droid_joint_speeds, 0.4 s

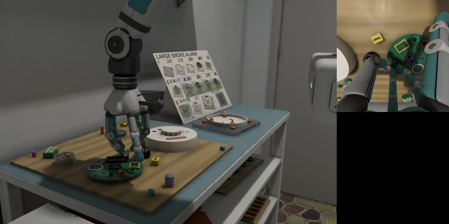R joints -1 42 107 0 31 -25, 569 13 58, 0 0 -100, 90 44 0, 17, tips 0 -16 147, 111 -36 131, 9 13 147, -10 14 147, -111 -36 131. Torso joints 753. Base. Camera 187 655 326, 38 -90 -23, -92 -39 0

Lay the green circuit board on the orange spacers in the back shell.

[0.00, 0.10, -0.03, 0.00, -0.07, 0.00, 0.90, 0.000, 0.000, 0.000, 0.000, 0.000, 0.000, 0.000, 0.000, 0.000, 0.000, 0.000, 0.000, 0.000, 0.000, 0.000, 0.000, 0.000, 0.000, 0.000]
